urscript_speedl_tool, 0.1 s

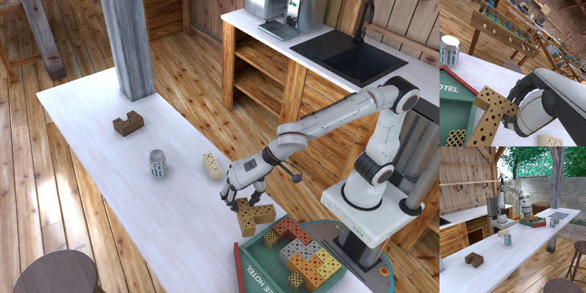R 87 963 746, -2 100 1, -98 -2 -20, 33, tips 21 39 176, 33 93 178, 9 93 177, -15 61 79, -31 60 72. Base. Camera 1133, 1 69 73, 100 -1 0

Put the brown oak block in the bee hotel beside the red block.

speedl(in_tool([0.165, -0.077, -0.001, 0.04, -0.02, -0.70]), a=5)
rq_move(222)
set_thumb([0.000, 0.000, 0.000])
set_index([0.000, 0.000, 0.000])
set_middle([0.000, 0.000, 0.000])
set_ring([0.000, 0.000, 0.000])
set_little([0.000, 0.000, 0.000])
set_base([0.000, 0.000, 0.00])
